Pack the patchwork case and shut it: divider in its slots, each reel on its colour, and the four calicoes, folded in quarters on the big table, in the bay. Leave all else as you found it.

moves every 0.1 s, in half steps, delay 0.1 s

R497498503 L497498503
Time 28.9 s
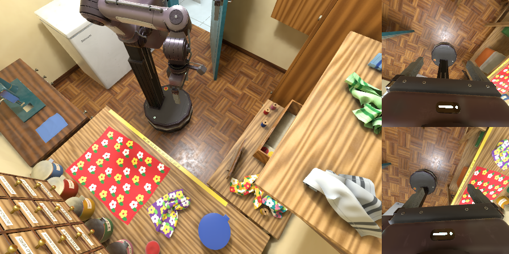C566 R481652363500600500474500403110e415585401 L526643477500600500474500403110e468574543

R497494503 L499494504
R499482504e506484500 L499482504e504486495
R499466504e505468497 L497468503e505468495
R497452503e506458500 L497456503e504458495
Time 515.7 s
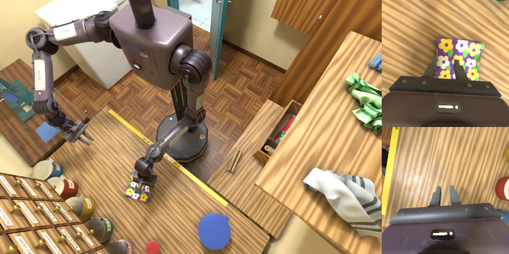C566 R346731336534591476464489407020e329630418 L427747274483592466404493528042e495700362

L511526499499500502500
L506518500
L506512500
hold
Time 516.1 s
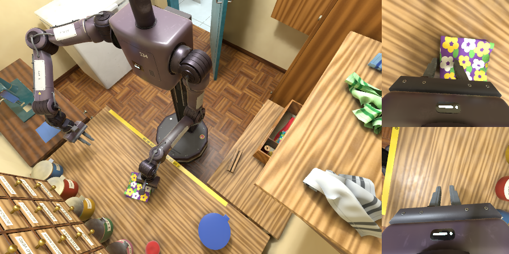C566 R346731336534591476464489407020e329630418 L429753274482592466404491528042e494700365

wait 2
L502500501
L502502501
L502504501
L501506502
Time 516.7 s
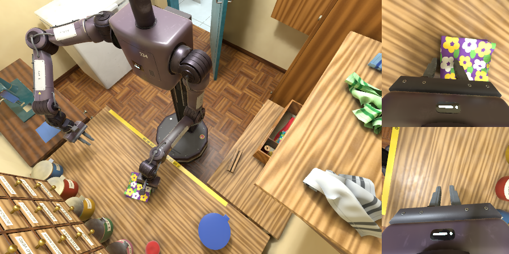C566 R346731336534591476464489407020e329630418 L429753273482592466404491528042e494700365

L503506503
L504506501
L504506501
hold
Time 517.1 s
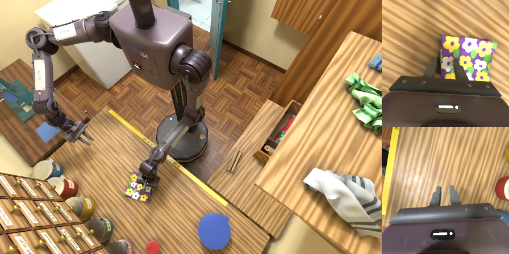C566 R346731336534591476464489407020e329630418 L429754273482592466404491528042e494700365

L501508502502500501490
L497506503
L493506504502500501479
L488506505
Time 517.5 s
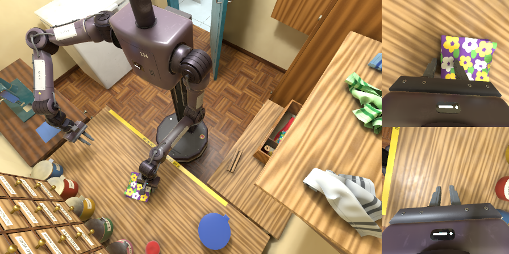C566 R346731336534591476464489407020e329630418 L429754273483592466404492527043e494700364

L486506506499502502468
L484504506
L490504506502500501490
L490506506502500501494
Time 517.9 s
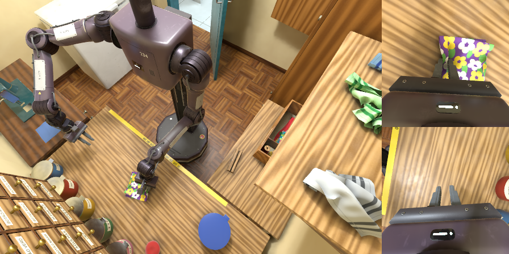C566 R346731336534591476464489407020e329630418 L426754274482592466404492528013e494700363

L495506505500500500494
L499506504500500500495
L501506502500500500495
L501506502502500501495
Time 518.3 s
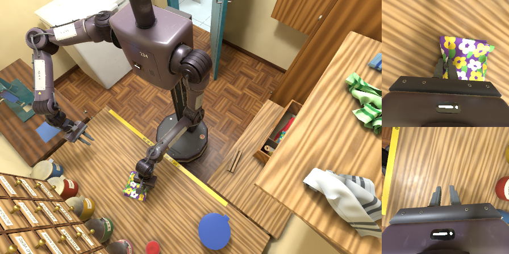C566 R346731336534591476464489407020e329630418 L425754274482592466404491527010e493700363

hold
hold
hold
L499492502
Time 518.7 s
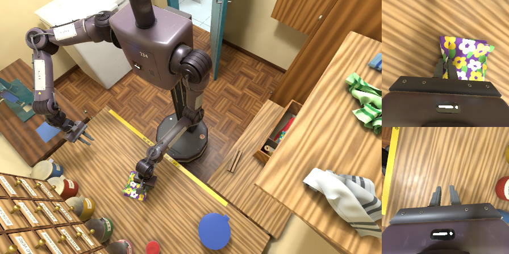C566 R346731336534591476464489407020e329630418 L425754275482592466404491527010e493700363

L497480503499500498500
L495464503497500495500
L493448504497500495500
L488438505497500497500
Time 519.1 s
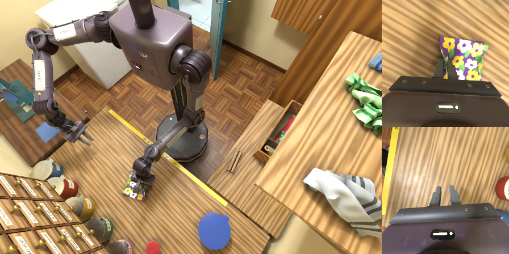C566 R345731336534591476464489407020e329630418 L423749275484592465404494527009e494700361

L484434506497502497500
L479432507495506496500
L477434506495510496500
L475436507495510496500
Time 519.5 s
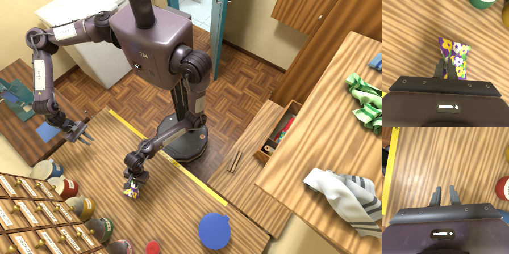C566 R346731336534591476464489407020e329630418 L419734276485591462405497531009e496699355

L474434509494510498500
L478434510494512500500
L483432510491512502500
L491430510491512504500
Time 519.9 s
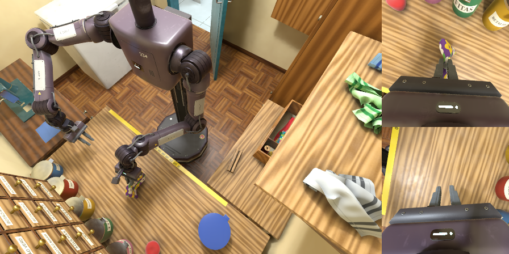C566 R346731336534591476464489407020e329630418 L413720278483590459408500539009e495697349

L496430513490514506500
L498428514488514507500
L501430513488514507500
L501438511490512506500
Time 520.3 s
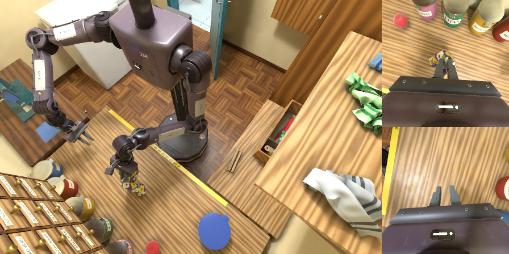C566 R346731336534591476464489407020e329630418 L412704281475585454412500548009e496696347

L501448511493510504500
L502462507493508502500
L501476504495504503500
L501486502
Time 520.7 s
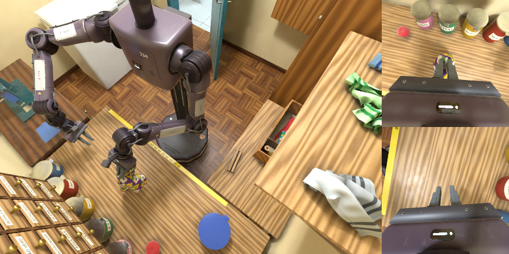C566 R345731336534591476464489407020e329630418 L412694283469581451416501554009e496696347

hold
hold
hold
hold
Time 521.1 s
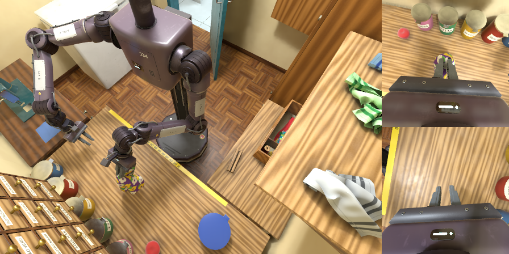C566 R346731336534591476464489407020e329630418 L411693283469581451416501554009e496696347

hold
hold
hold
hold
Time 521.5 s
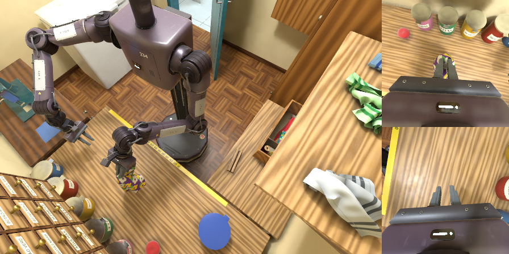C566 R346731336534591476464489407020e329630418 L411693283469581451416501554009e496696347

hold
hold
hold
hold
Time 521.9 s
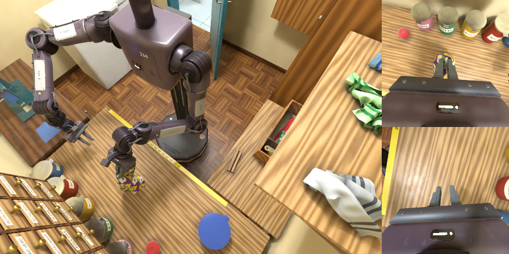C566 R346731336534591476464489407020e329630418 L411693283469581451416501554009e496696347

hold
hold
hold
hold
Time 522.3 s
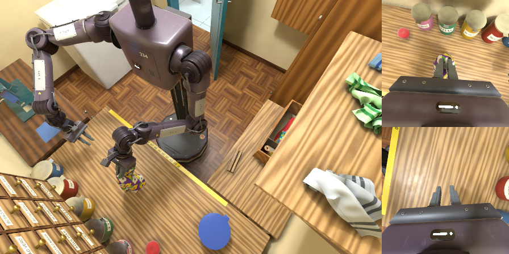C566 R346731336534591476464489407020e329630418 L411693283469581451416501554009e496696347

hold
hold
hold
hold
